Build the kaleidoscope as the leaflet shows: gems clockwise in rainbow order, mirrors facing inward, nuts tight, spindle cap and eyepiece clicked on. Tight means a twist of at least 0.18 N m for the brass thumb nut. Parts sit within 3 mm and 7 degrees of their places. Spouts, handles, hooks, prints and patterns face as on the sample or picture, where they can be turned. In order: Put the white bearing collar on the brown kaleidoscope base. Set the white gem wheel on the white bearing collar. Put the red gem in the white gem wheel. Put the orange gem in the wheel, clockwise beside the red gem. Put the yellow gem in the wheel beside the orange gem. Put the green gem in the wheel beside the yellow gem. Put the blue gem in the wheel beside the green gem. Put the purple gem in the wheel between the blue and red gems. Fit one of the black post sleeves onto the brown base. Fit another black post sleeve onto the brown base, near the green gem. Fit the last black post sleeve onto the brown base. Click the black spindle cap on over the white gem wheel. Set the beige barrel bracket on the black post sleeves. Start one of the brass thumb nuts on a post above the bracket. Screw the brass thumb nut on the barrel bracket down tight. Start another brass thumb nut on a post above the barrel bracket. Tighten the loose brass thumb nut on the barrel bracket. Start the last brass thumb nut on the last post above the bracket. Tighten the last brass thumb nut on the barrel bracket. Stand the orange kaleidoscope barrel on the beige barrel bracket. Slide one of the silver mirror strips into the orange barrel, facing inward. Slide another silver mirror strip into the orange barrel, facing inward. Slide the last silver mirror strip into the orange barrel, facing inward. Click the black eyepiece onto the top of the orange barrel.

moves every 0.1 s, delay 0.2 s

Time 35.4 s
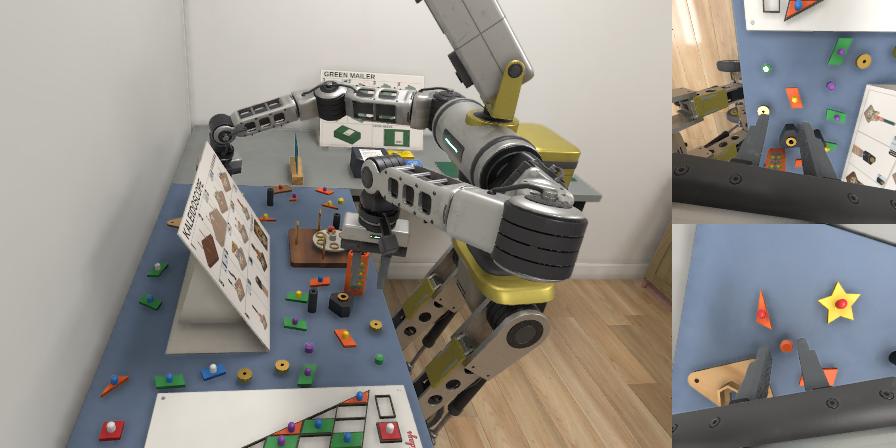C529 R428657558486597519580500560030e502584565 L524629426500600502401499510035e559562365

L501507489
L501505496499500500500
L500502499
hold
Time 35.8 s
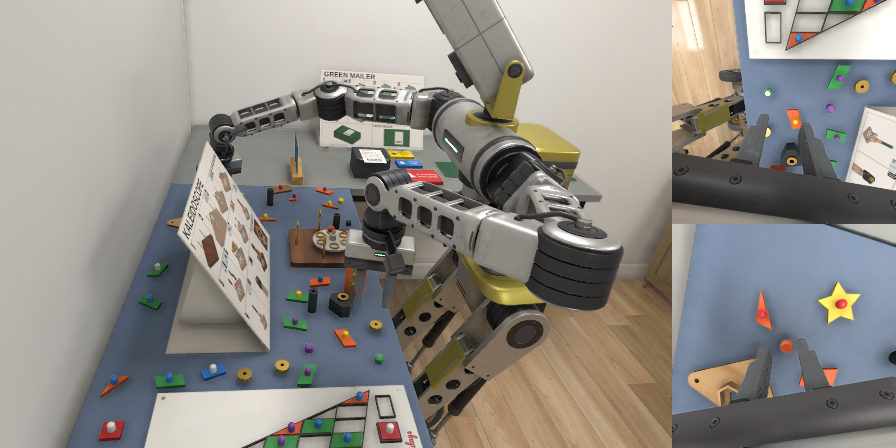C529 R427657558486597519580500560030e502584565 L525632418500600501401500511035e569568361

hold
R500507501
R501514501
R501517501
R500514501
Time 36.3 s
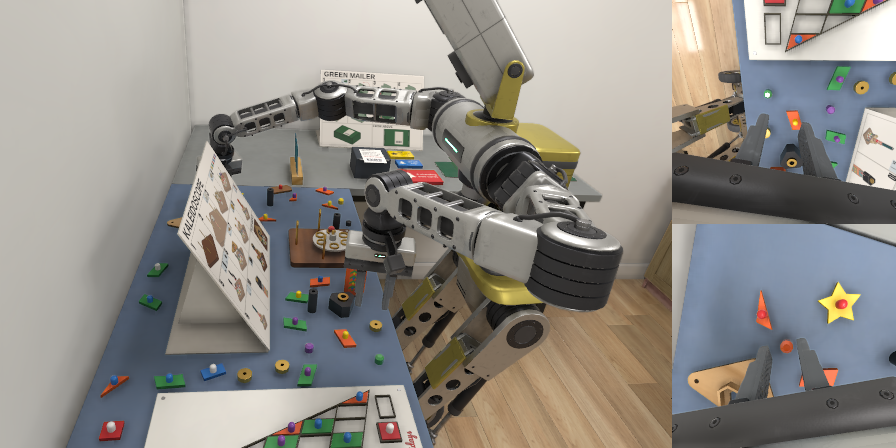C529 R428658558486597519580500560030e502585565 L525632418500600500401500511035e569568361

R500510500
R500506499
hold
hold
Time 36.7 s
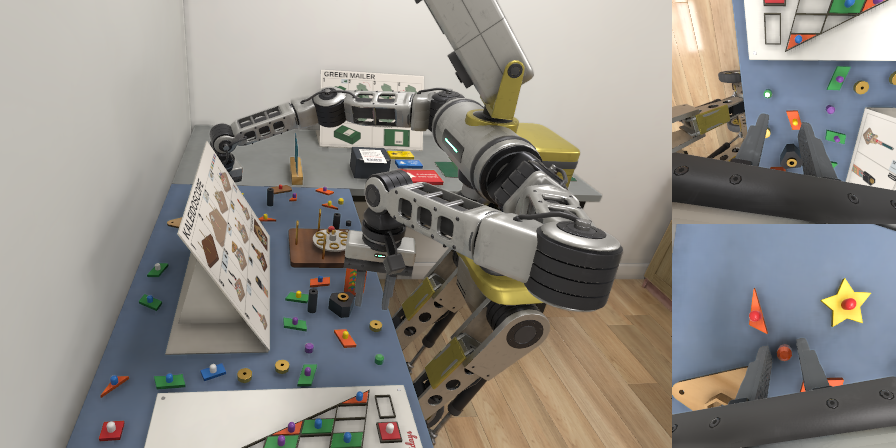C529 R428664559486597519580500560030e502589563 L525632418500600500401500511035e569568361

R500500500500500500482
hold
hold
hold
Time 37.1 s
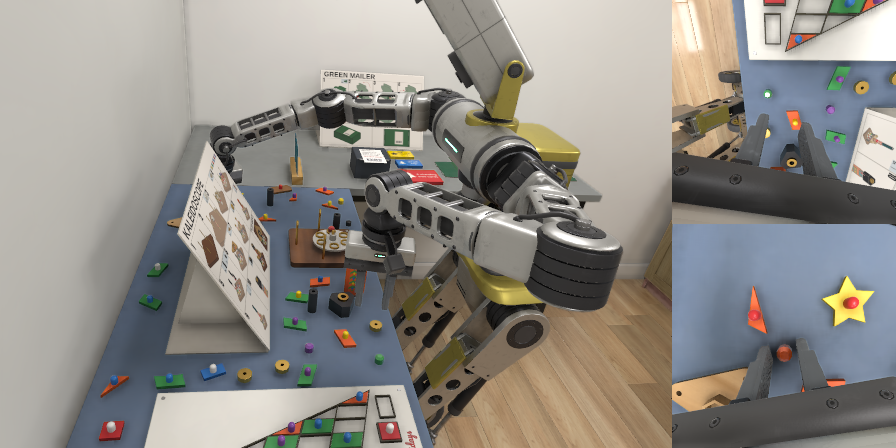C529 R428665558486597519580500560016e502589563 L525632418500600500401500511035e568568361

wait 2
R500490500
R501478500
R505464498
R511457495e506467521 Le500501500
